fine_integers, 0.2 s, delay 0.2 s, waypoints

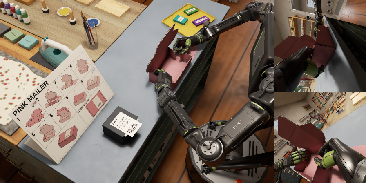R 438 -131 920, 17 98 -14, 99 -17 -2, 4, tips 21 31 123, 17 57 123, 6 43 73, -10 41 65, -22 39 58. L 498 70 891, 59 -40 -70, 24 92 -32, 23, tips 16 -35 121, 21 -72 125, 4 -73 124, -12 -77 121, -29 -72 109. Base. Camera 342 941 1955, 18 -59 -79, -96 -28 -1
43835,-13128,92044,-14510,-11969,-12417,434,2061,3062,12325,1698,5653,12335,621,4341,7287,-958,4057,6498,-2165,3911,5837,49816,6958,89072,1643,24074,-5090,2262,1594,-3484,12136,2055,-7180,12456,421,-7312,12416,-1248,-7695,12147,-2939,-7238,10869,0,0,0

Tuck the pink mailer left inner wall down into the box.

43840,-13335,91205,-14654,-11989,-12269,1346,1502,2596,12373,1508,6517,12460,618,4342,7300,-963,4066,6428,-2129,3888,5742,49954,6927,88810,1741,24148,-5101,544,1703,-4403,11898,2055,-6380,12356,421,-6612,12416,-1247,-7444,12148,-2739,-7138,10869,-2,-14,-1
